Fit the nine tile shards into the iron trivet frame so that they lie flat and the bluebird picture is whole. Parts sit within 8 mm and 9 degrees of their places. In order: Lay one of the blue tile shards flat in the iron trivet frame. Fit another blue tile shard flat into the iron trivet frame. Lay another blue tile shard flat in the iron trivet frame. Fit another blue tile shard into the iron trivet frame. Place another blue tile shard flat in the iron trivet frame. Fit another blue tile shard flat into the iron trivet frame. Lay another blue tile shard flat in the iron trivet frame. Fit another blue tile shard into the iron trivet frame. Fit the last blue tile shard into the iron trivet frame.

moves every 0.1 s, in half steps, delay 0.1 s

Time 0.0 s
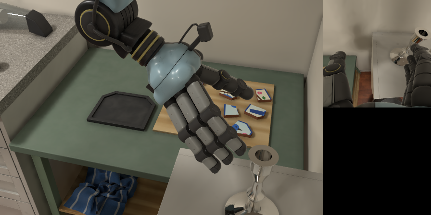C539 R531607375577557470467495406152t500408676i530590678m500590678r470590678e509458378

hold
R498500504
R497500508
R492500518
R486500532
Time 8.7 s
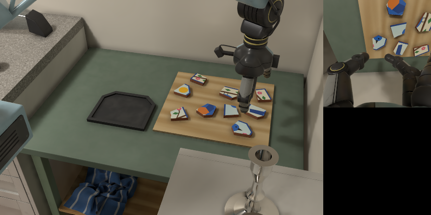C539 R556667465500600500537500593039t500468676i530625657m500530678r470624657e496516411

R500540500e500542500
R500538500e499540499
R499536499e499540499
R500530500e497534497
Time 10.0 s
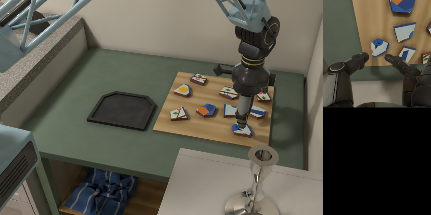C539 R556680465500600500537500593039t500468676i530625657m500530678r470624657e496529410

R503512503
R503512503
R503510503
R501510501
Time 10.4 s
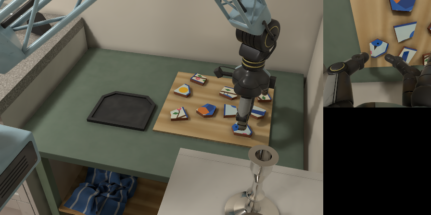C539 R557682466500600500537500593039t500468676i530625657m500530678r470624657e497530411

R503512503
R501512504
R501512504
R503510503
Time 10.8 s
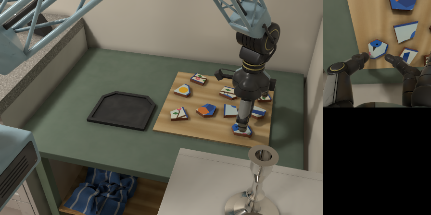C539 R557685466500600500537500593039t500468676i530625657m500530678r470624657e498533412

R503510503
R503510503500502500500
R503510503
R503512503
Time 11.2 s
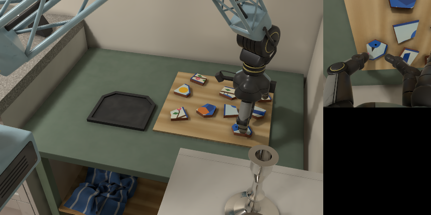C539 R558687467500600500538500593039t500468676i530625657m500530678r470624657e499535413

R501512501
R500512500
R500510500
R500510500
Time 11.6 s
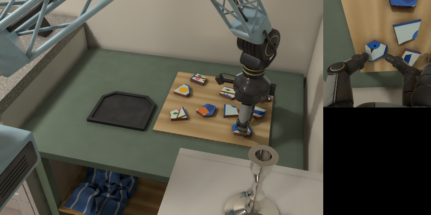C539 R558689467500600500538500593039t500468676i530625657m500530678r470624657e500536414

R500512500
R500498500
hold
hold
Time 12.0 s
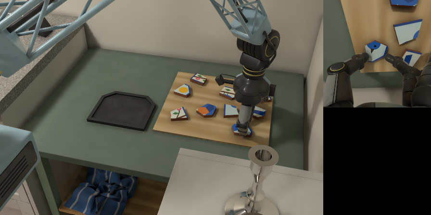C539 R558689467500600500538500593039t500468676i530625657m500530678r470624657e500536414

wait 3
Rt500502500m500498500
Rt500504500m500495500
Rt500504500
Rt500504500m500495500
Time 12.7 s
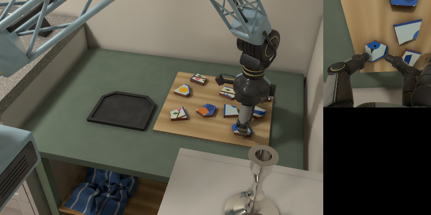C539 R558689467500600500538500593035t500469676i530625657m500527678r470624657e500536414

Rt500505500m500501500
hold
Rt500505500
Rt500505500
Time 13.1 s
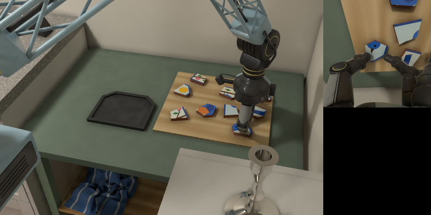C539 R558689467500600500538500593030t500474676i530625657m500528678r470624657e500536414

hold
Rt500502499i500499501m500496499
Rt500504498i500496503m500491497r500495504
Rt500507497i500493506m500487496r500493506
Ri500493506r500492506
R500498500i500492506r500492506
R499490501i500492506r500492506
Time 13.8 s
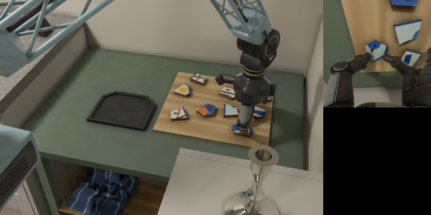C539 R558689467500600500538500593028t500474676i530618663m500525677r470617663e499536414

R496476504t500506498i500492506m500492498r500492505
R483468508500498500500t500503499i500492505m500496499r500492505
R457472517500494500500i500496503r500492505
R428482530500492500500t500504499i500499500m500495499r500495503
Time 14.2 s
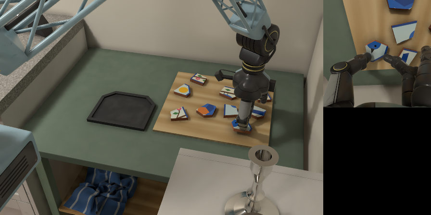C539 R555685468500600500537500593028t500474676i530608670m500526678r470607670e496531414

R404488543500490500500i500499500m500494498
R388496549499488501500t500505499i500498501m500492498r500497502
R381500550499488501500t500506498i500494503m500491497r500495503
R381500550500488500500t500507498i500493504m500490497r500494503
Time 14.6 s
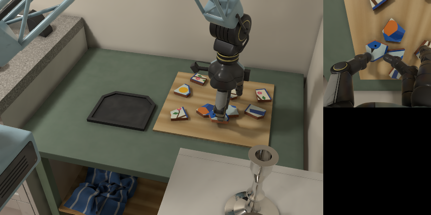C539 R534683477500600500529500596028t500474676i530606671m500525678r470602673e486524422

R381498550500488500500i500493503m500489497r500495502
R382498552501488501500i500494503r500496502
R382500552500488503500i500495502
R383500549499488501500
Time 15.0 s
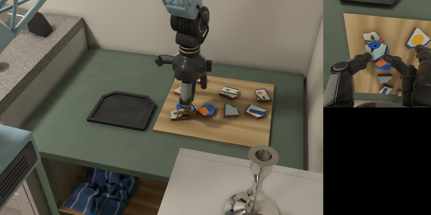C539 R509683488500600500521500598028t500474676i530597675m500525678r470596676e474519431

R382502552500488500500
R385506549500488500500e448494541
R399510543501488501500
R417510534501492501500
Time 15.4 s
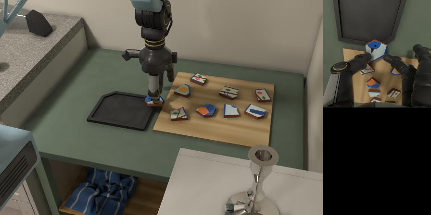C539 R484684498500600500512500599028t500474676i530595676m500525678r470595676e463518441

R446506524500494500500
R474504513
R493502504
hold
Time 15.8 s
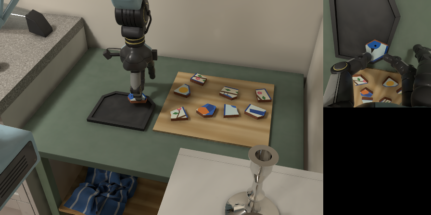C539 R475685503501600500509500600028t500474676i530595676m500525678r470595676e458518444

hold
R504500496
R510500493500502500500
R513502491
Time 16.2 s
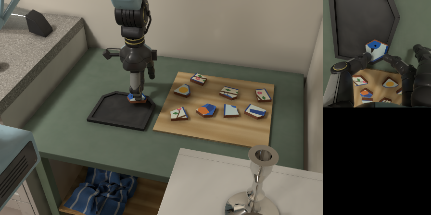C539 R475685502500600500509500600028t500474676i530595676m500525678r470595676e459518444

R513504491500502500500
R509508492
R504510496
R501514499
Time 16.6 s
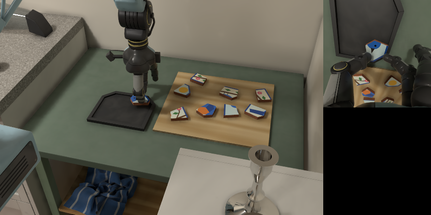C539 R477687501500600500510500599028t500474676i530595676m500525678r470595676e460519444

R501514501501500499500
R504510504
R505506503
R505502503
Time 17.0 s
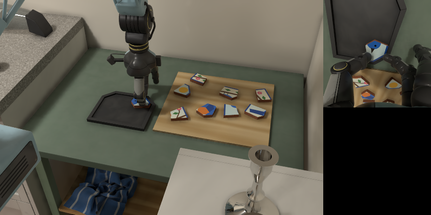C539 R478689501501600501510499599028t500474676i530595676m500525678r470595676e461521445

hold
R501500501t500504499i500507497m500493498r500507496
Rt500499499i500517491m500499499r500517491
Rt500496500i500522487m500503500r500521487
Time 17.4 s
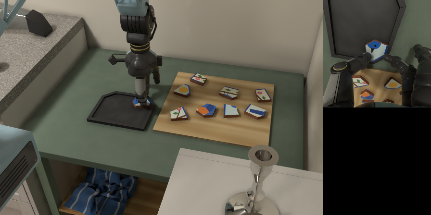C539 R479690502501600501510499599028t500474676i530599674m500525678r470599674e461521445

Rt500495500r500518488
Ri500514489m500503501r500513490
R499498499r500509493
R499494499t500499500
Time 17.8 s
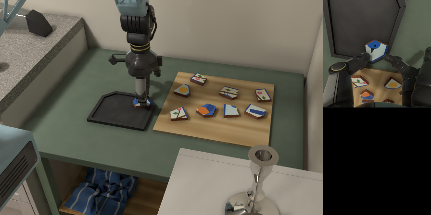C539 R479690502501600501510499599035t500470676i530621660m500528678r470622660e461521445

R500490500
R504490502
R513488502t500498500m500502500
R537480502t500496500m500504500
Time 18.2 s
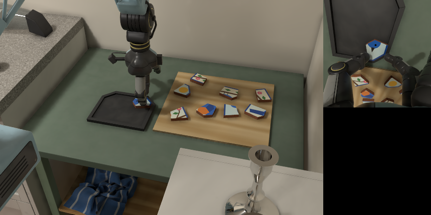C539 R479688502501600501510499599036t500469676i530624657m500528678r470625657e461520444

R563474505499498499500
R592478506499496499500
R610486509499494499500
R620494508501494499500t500499500
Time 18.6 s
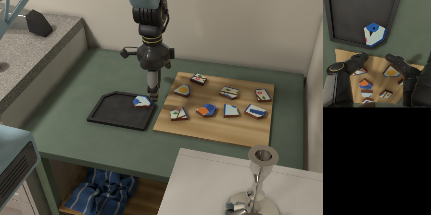C539 R494683503502600500508500600043t500466676i530624657m500532678r470625657e469522439

R620500508501494499500
R621500509500494497500
R621502509500496497500
R621502509500496497500
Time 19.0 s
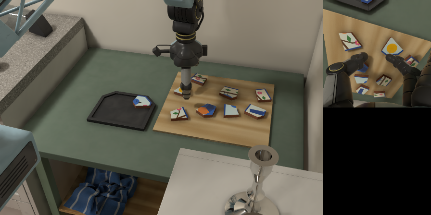C539 R520683505503600500503500600044t500465676i530624657m500532678r470625657e481531435

R621502509502494496500
R621500509502494496500
R620502508502494496500
R620508508500496497500e549578491
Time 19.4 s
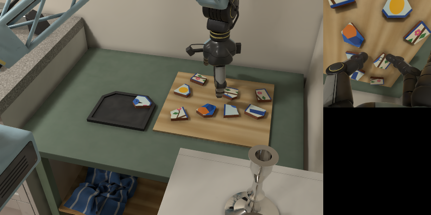C539 R546683507504600500499500600044t500465676i530624657m500532678r470625657e492544433

R618516509500496497500
R607520509502496496500
R589518506502496496500
R558512505502496496500
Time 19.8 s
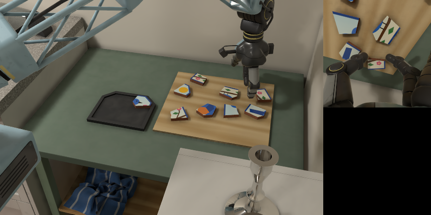C539 R570686508505600500496500600044t500465676i530624657m500532678r470625657e500563433

R531508505
hold
R501500501
hold
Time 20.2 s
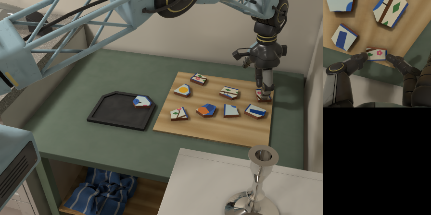C539 R576687509506600501494499600044t500465676i530624657m500532678r470625657e501567433

hold
R496504501499502499500
R493508504
R496510504
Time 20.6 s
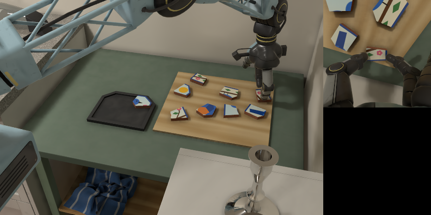C539 R576688509507600501495500600044t500465676i530624657m500532678r470625657e501567434

R500508500499500499500t500501500m500497500
Rt500505500m500494500
R499502501
Rm500500499
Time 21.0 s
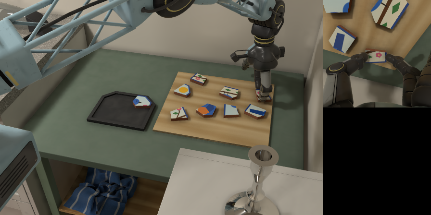C539 R576689510507600500495500600040t500467676i530624657m500530679r470625657e500568434

Rt500505500
hold
Rt500505500
Rt500501500
Rt500503499i500498501m500495499r500498502
Rt500506498i500494505m500490498r500494505
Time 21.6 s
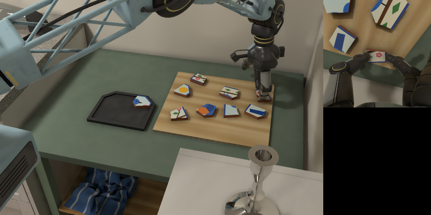C539 R576689509507600500495501600036t500471676i530624658m500531678r470625657e500568434

R499502501t500507498i500493506m500488497r500493506
R499498501i500492506r500492506
R497492500i500492506r500492506
R494478500500502500500i500492506r500492506
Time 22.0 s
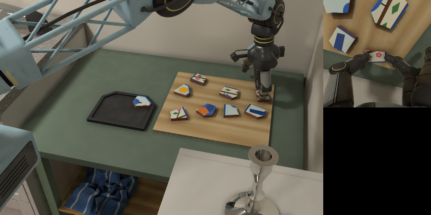C539 R575689510507600500495501600035t500471676i530614665m500529677r470615665e500567434

R487466498500508500500i500492505r500492505
R462468491500522500500i500492505r500492505
R432478483500538500500i500492505r500492505
R401488476500554500500i500492505r500492505
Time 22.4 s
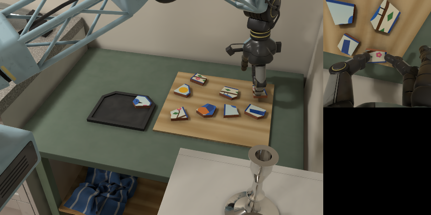C539 R568683508507600499511500599034t500471676i530605671m500529677r470605671e496555434

R383492471500564500500i500493504r500493504
R374496468500570500500
R373498466500570500500
R371498467499570501500
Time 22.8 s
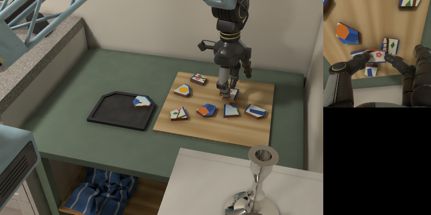C539 R542683501506600496558499582034t500471676i530598675m500529677r470599675e482536439

R373498469499570501500
R373498469497570500500
R374500468497570500500e424450523
R374498468500570500500e425454519
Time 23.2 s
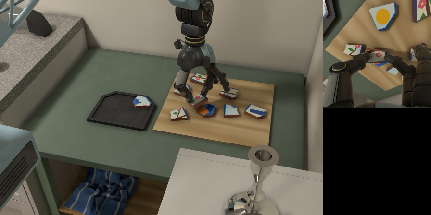C539 R515683494504600493591499542034t500471676i530598675m500529677r470599675e465523444

R374500468500570500500
R373502469499570501500i500498500r500498500
R374506470499568501500
R388510471499562501500i500498501r500498501
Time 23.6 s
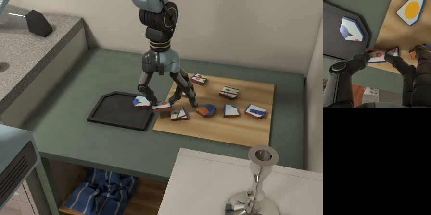C539 R488683487500600493600499491034t500471676i530596676m500529677r470597675e448515449

R406510476500552500500
R438508485500534500500
R468504491499518501500
R489502497
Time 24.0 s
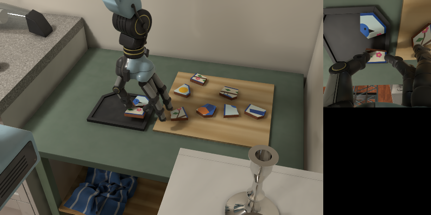C539 R474685483498600493593499463034t500471676i530595676m500529677r470596676e439513451

hold
hold
hold
R499500496503500500500
R498500491507500499500
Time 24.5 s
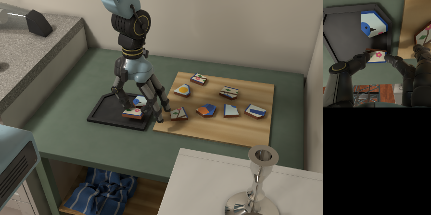C539 R473685483498600493593500463034t500471676i530595676m500529677r470596676e440513451

R496502487510500499500
R498506489510500499500
R498510491
R500510494503500500500
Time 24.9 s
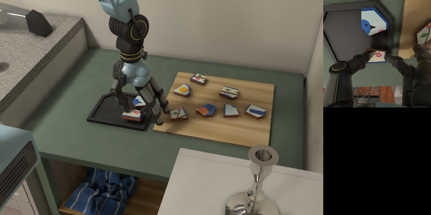C539 R473686481498600499593501463034t500471676i530595676m500529677r470596676e444511447

R499512499
R500514500
R502512496
R503508492
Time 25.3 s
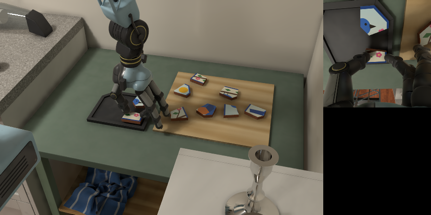C539 R473689481498600500593502463034t500471676i530595676m500529677r470596676e446513448

R503502492
hold
R501500499t500505498i500507496m500493498r500507496
Rt500500499i500520488m500498500r500520488
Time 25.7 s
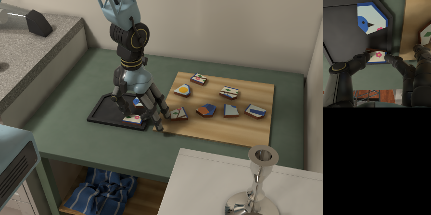C539 R473690479498600500593502463035t500471676i530596676m500529677r470596676e446513448

Rt500496500i500521487m500502501r500521487
Rt500496500i500519487m500503501r500518488
Ri500513490r500512490
hold
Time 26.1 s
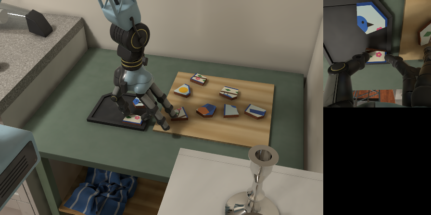C539 R473690479498600500593502463039t500468676i530619661m500530678r470619662e446513448

R500494500
R500490500
R503488503500496500500
R509488508500490500500
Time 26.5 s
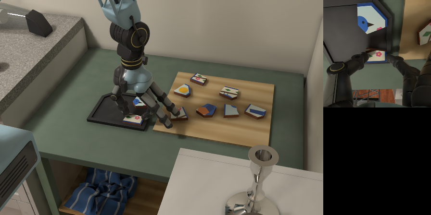C539 R473688479498600500593502463041t500467676i530625657m500531678r470624657e446512447

R527480524500474500500
R547474541500454500500
R568476560500436500500
R580486571500424500500
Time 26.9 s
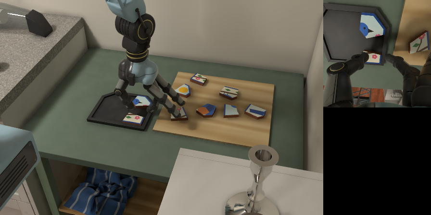C539 R480684486499600500599501488041t500467676i530625657m500531678r470624657e450513445

R585494577500418500500
R588500577501416499500
R588508577503418500500e577556493
R584514575503420500500e578564494
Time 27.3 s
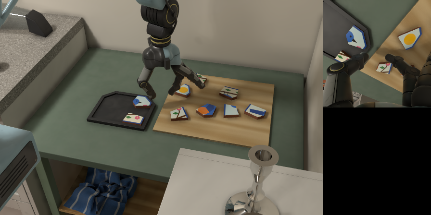C539 R498683502500600499588501547041t500467676i530625657m500531678r470624657e464523445

R577518568501428499500e568566498
R563516556501438499500e554560500
R542512538503460500500e533542500
R522508521503480500500e516520499
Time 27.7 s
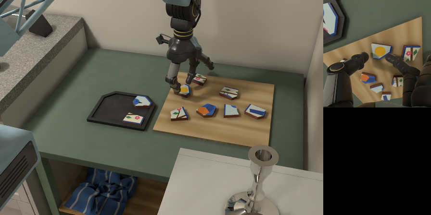C539 R514686515500600499554501584041t500467676i530625657m500531678r470624657e476536445

R507504507501492499500
hold
hold
hold
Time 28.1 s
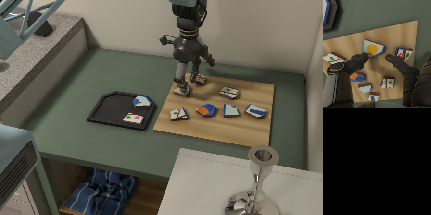C539 R515687517500600500549500587041t500467676i530625657m500531678r470624657e477537445

R495504497501502499500
R493512495
R493514495500502500500
R497510497500502500500t500501500m500498500
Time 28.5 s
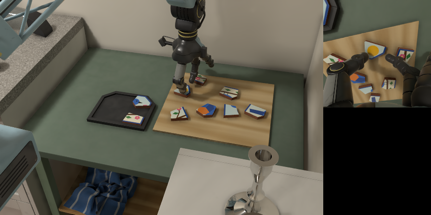C539 R514688516501600500550499587041t500467676i530625657m500531678r470624657e476537445

R499506499t500504500m500495500
Rm500495500
Rt500504500m500495500
Rt500504500m500495500
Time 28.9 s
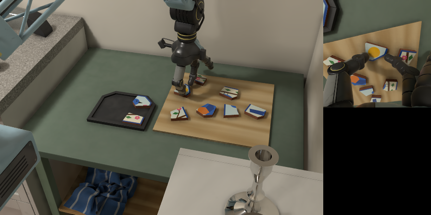C539 R514689516501600500551499586035t500469676i530625657m500527678r470624657e476537445

Rt500504500m500494500
R500502500t500504500
Rt500499500m500494499
Rt500501500m500497499
Rt500504499i500498501m500492498r500498502
Rt500508498i500494505m500488496r500495505
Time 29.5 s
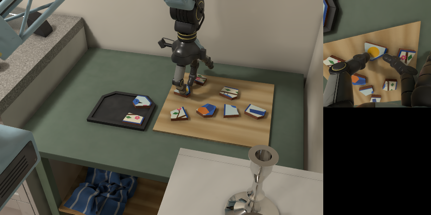C539 R514689516501600501551499586030t500471676i530624658m500524679r470624657e476537445

Rt500509497i500493506m500486495r500493506
Ri500492506r500492506
R499498499i500492506r500492506
R499492499i500492506r500492506
